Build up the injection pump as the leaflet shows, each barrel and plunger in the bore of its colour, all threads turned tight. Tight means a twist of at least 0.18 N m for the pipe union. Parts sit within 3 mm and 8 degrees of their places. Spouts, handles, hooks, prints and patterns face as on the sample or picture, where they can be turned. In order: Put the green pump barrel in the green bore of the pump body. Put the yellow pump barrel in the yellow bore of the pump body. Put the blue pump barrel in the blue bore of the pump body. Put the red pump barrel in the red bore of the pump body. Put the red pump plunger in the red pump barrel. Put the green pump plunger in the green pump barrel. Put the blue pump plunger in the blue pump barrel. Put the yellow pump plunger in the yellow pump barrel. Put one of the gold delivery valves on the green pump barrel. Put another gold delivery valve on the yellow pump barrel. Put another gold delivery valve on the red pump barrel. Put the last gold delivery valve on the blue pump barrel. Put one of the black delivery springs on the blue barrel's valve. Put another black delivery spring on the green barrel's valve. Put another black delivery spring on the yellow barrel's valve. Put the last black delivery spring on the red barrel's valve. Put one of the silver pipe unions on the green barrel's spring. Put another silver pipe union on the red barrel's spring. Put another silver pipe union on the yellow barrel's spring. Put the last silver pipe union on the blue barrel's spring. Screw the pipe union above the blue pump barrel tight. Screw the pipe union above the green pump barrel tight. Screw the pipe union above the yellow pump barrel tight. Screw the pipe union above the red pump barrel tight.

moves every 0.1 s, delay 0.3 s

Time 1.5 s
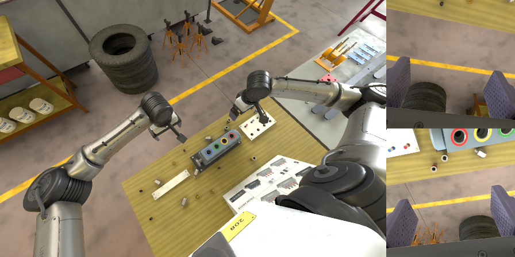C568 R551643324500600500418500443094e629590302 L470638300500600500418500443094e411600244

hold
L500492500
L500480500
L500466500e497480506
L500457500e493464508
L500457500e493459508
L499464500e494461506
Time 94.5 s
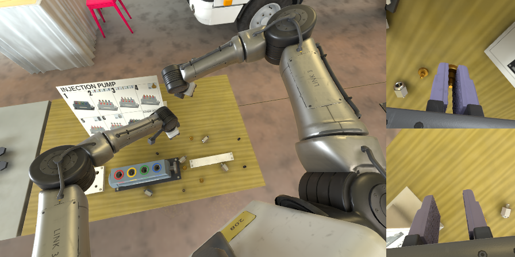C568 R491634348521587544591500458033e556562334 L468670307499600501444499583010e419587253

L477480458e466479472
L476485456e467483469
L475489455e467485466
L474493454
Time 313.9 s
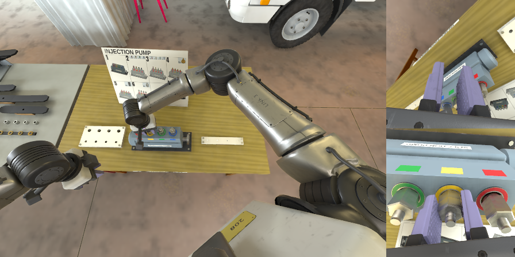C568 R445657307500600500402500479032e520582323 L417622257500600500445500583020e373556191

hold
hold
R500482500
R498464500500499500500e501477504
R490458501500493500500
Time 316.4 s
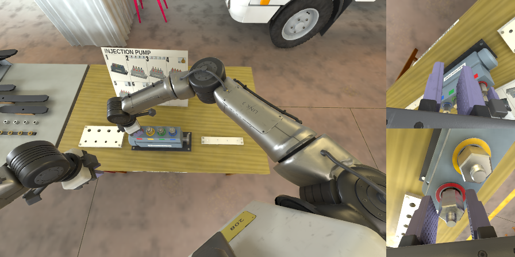C568 R431655307500600500562500422038e508583316 L417622257500600500445500583020e373556191

R500500500501444500500
R500500500501445500500
R500500499500448500500e499498500
R500500500500466500500
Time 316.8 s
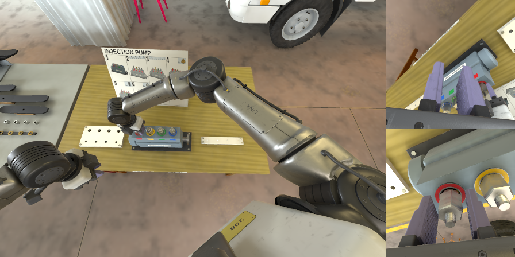C568 R431656307500600499599500489038e508582316 L417622257500600500445500583020e373556191

hold
hold
hold
R500500500500500500462
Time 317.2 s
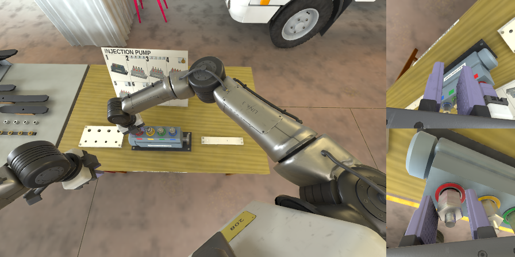C568 R431656307500600500585500553038e508582316 L417622257500600500445500583020e373556191

hold
R500500500500504500500
R500500500500511500500
R500500500500528500500
R500500500499546500500
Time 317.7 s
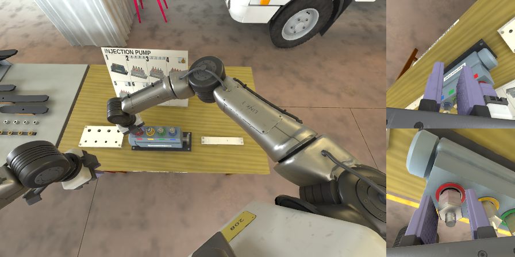C568 R431655307500600500584500555034e508582316 L417622257500600500445500583020e373556191

R500500500499556500500e500500500
R500500500500558500500
R500500500500558500500
R500500500499559500500e502500501
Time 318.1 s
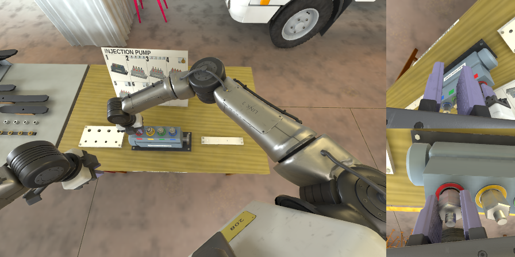C568 R431656307500600500599500511026e508583316 L417622257500600500445500583020e373556191

R500500500499559500500
R500500500499558500500
R500500500499558500500e500500500
R500500500499559500500
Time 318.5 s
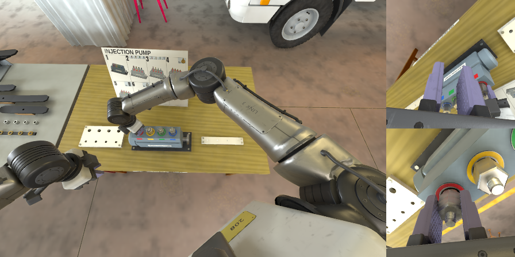C568 R431655307500600500575500434026e508583316 L417622257500600500445500583020e373556191

R500500500499559500500
R500500500499558500500e500501500
R500500500499558500500
R500500500499558500500
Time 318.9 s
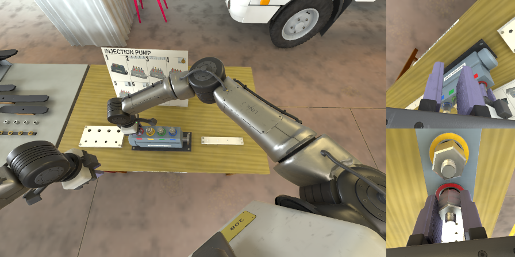C568 R431656307500600500503500400026e508583316 L417622257500600500445500583020e373556191

R500500500499558501500e500501501
R500500500499558501500
R500500500499559501500
R500500500499559501500e501501501
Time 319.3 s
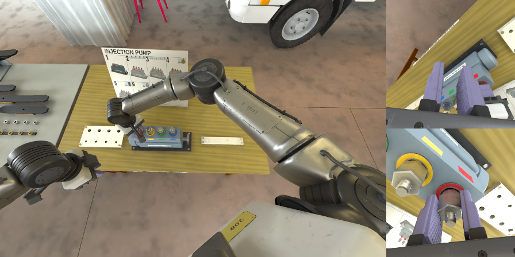C568 R431656307500600500429500430026e508584316 L417622257500600500445500583020e373556191

R500500500499558501500
R500500500499558501500
R500500500499558501500e502502501
R500500500499555501500
